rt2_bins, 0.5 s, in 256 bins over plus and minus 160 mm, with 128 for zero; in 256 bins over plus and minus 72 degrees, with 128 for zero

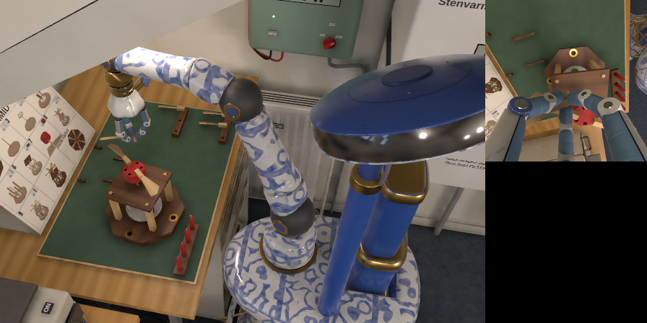R 512 -137 1066, -3 5 -100, -69 72 5, 8, tips 0 -13 147, 9 5 146, -12 7 147. Base. Camera 52 721 2062, 12 -63 -77, -98 -19 0

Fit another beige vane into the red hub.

0 131 186 124 130 126 137 255 128 128 128 128 128 128 128 128 128 128 128 128
